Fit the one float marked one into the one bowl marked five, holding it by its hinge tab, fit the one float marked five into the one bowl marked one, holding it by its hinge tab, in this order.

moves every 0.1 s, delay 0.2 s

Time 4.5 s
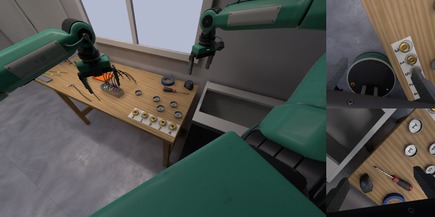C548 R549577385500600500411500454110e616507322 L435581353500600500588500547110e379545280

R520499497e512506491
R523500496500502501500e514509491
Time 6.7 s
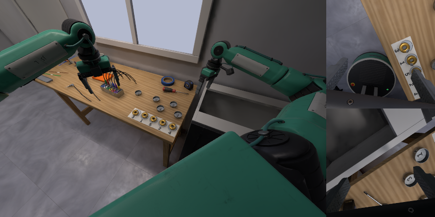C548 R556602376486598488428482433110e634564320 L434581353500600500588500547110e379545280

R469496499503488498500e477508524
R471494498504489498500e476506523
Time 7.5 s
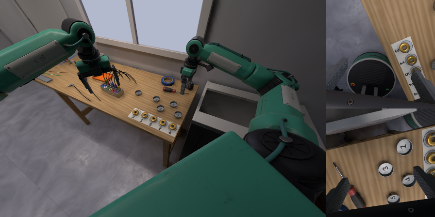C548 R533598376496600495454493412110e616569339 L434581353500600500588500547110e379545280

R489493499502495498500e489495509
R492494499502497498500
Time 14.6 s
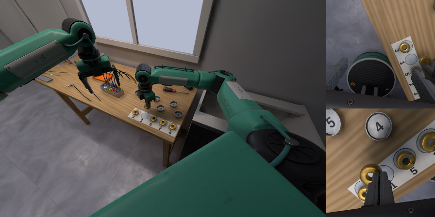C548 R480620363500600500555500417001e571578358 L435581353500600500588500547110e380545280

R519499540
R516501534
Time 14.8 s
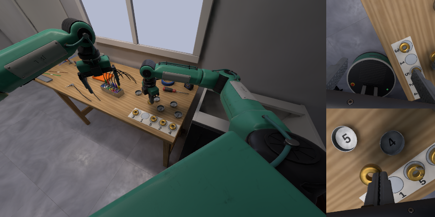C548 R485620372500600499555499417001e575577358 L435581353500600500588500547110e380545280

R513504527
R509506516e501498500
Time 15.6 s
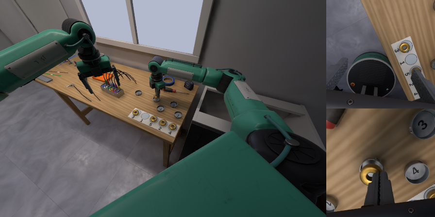C548 R492624388500600500555500417001e580576357 L435581353500600500588500547110e380545280

hold
R499499498
R498502498
R498504499
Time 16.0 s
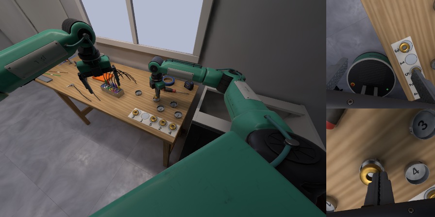C548 R492624388500600500555500417001e580576357 L435581353500600500588500547110e380545280

R498504499
R499504499
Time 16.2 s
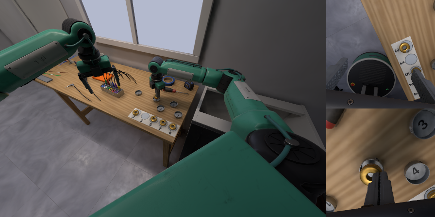C548 R492625388500600500555500417001e580576357 L435581353500600500588500547110e380545280

R500504499
R500504499
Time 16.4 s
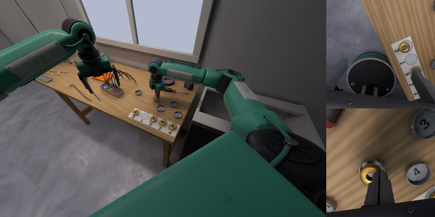C548 R492626388500600500555500417001e579577357 L435581353500600500588500547110e380545280

R500504498
R499504498
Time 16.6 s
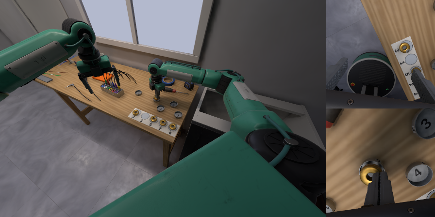C548 R492627388500600500555500417001e579577357 L435581353500600500588500547110e380545280

R500504499
R500504499
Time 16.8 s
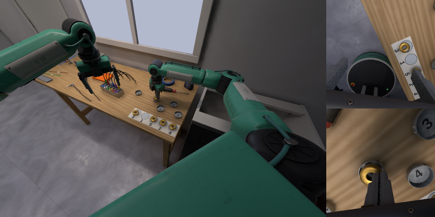C548 R492628388500600500555500417001e579578356 L435581353500600500588500547110e380545280

R500504499
R499504498
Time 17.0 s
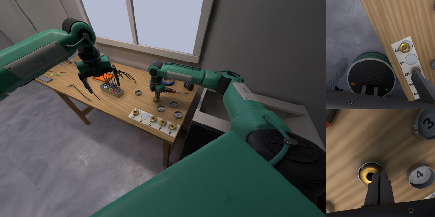C548 R492629388500600500555500417001e579578356 L435581353500600500588500547110e380545280

R499504498
R500504499
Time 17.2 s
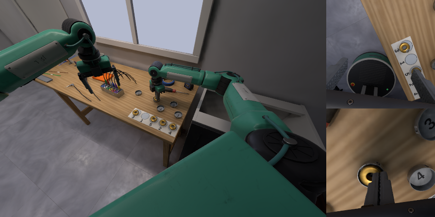C548 R492631388500600500555500417001e579579356 L435581353500600500588500547110e380545280

R500498499
hold
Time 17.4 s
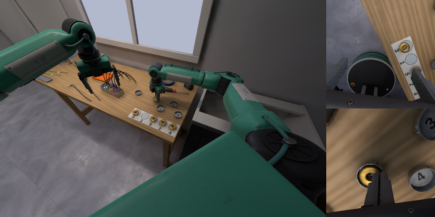C548 R492631388500600500555500417001e579579356 L435581353500600500588500547110e380545280

hold
hold
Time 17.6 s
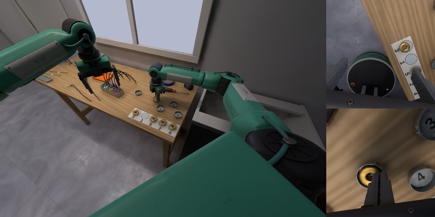C548 R492631388500600500555500417001e579579356 L435581353500600500588500547110e380545280

hold
hold
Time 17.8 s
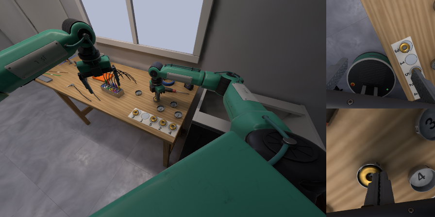C548 R492631388500600500555500417001e579579356 L435581353500600500588500547110e380545280

R499499499500500500519
hold
hold
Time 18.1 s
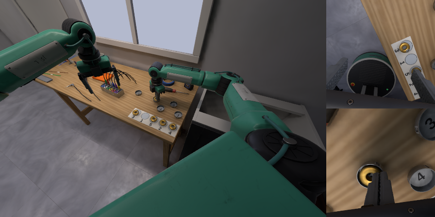C548 R492631388500600500555500417001e579579356 L435581353500600500588500547110e380545280

hold
R500497499
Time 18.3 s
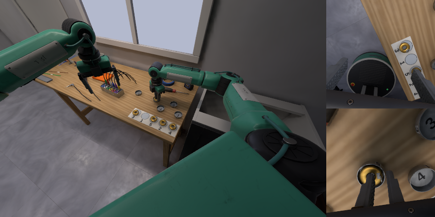C548 R492631388500600500555500417020e579579356 L435581353500600500588500547110e380545280

R500492499
R500486497500498500500
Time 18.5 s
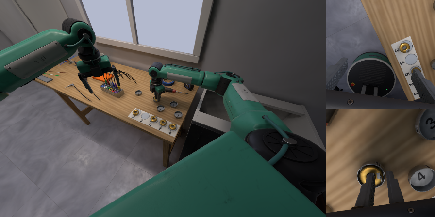C548 R492631388500600500555500417020e579579356 L435581353500600500588500547110e380545280

R500481493500492500500
R499479486500485500500
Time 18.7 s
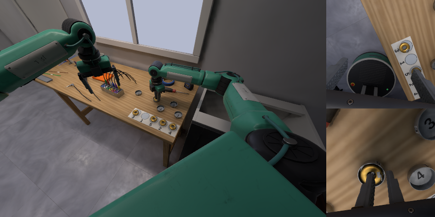C548 R492629388500600500556500417020e579579356 L435581353500600500588500547110e380545280

R499483477501477500500
R499488469500472500500
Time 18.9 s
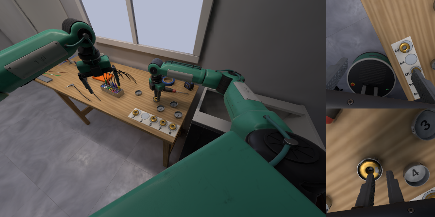C548 R492625387500600500562500421020e580577356 L435581353500600500588500547110e380545280

R500493465500471500500
R500495465500471500500
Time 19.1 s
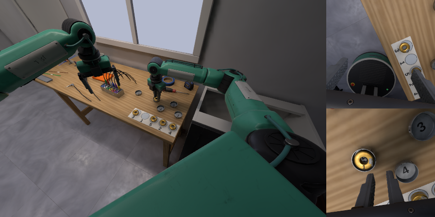C548 R492622381500600500576500435020e581576357 L435581353500600500588500547110e380545280

R499498464500470500500
R499499464499471500500e501498500
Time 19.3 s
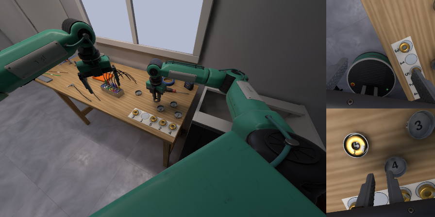C548 R492621374500600500588500453020e582575356 L435581353500600500588500547110e380545280

R499501466499472500500
R499501469500474500500
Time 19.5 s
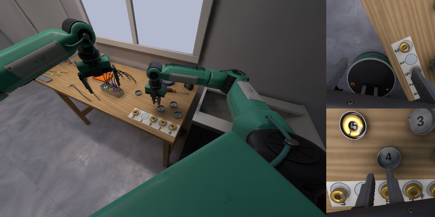C548 R491621366500600500597500475020e583576356 L435581353500600500588500547110e380545280

R500503472500477500500
R500503478500482500500
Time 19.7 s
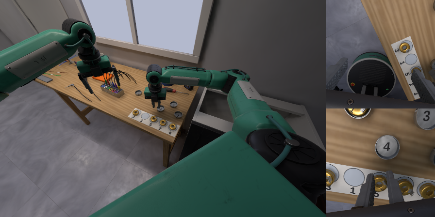C548 R491621359500600500600500495020e584575356 L435581353500600500588500547110e380545280

R500504485500487500500
R499503491500492500500
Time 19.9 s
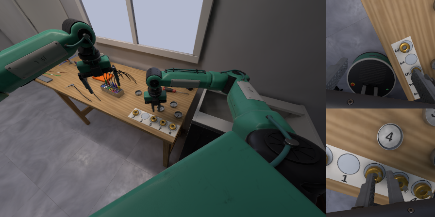C548 R491622354500600500599500512020e584576356 L435581353500600500588500547110e380545280

R499502495499496500500
R500501497
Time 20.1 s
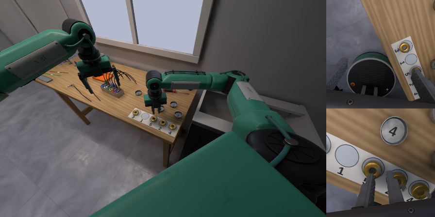C548 R491623351500600500598500520020e584576356 L435581353500600500588500547110e380545280

R500500498500500500500
hold
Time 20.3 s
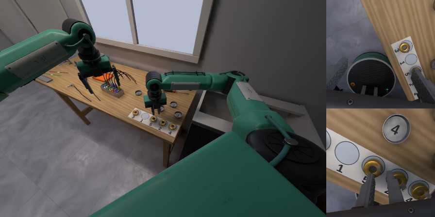C548 R491624350500600500597500522020e583577356 L435581353500600500588500547110e380545280

hold
R500502499
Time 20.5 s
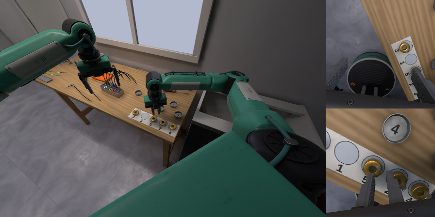C548 R491624350500600500597500522020e584577356 L435581353500600500588500547110e380545280

R500505499500499500500
R501509499
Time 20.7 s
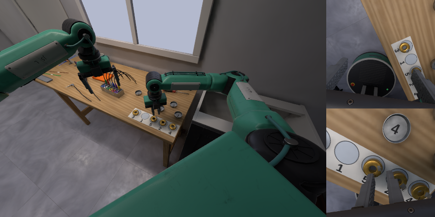C548 R491624350500600500597500522020e583577356 L435581353500600500588500547110e380545280

R501512498
R500512498500499500500
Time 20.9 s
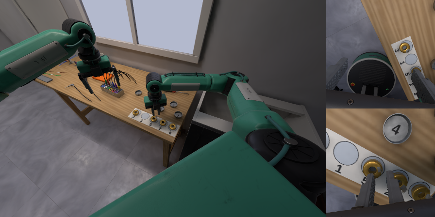C548 R491626350500600500597500523020e584577355 L435581353500600500588500547110e380545280

R500511499
R500509499
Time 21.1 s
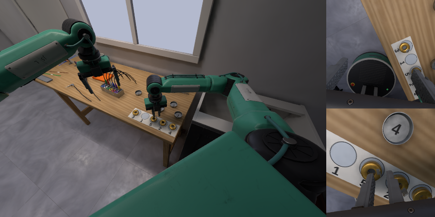C548 R491629350500600500597500523020e584578355 L435581353500600500588500547110e380545280

R500505498
R499502498
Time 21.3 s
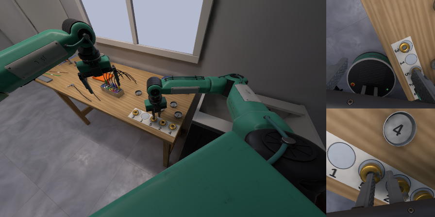C548 R492631350500600499597500524020e584580355 L435581353500600500588500547110e380545280

hold
hold
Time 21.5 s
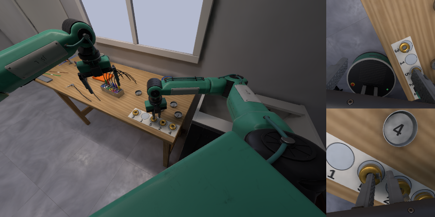C548 R491632350500600499597500524020e584580354 L435581353500600500588500547110e380545280

R500499499501500500480
hold
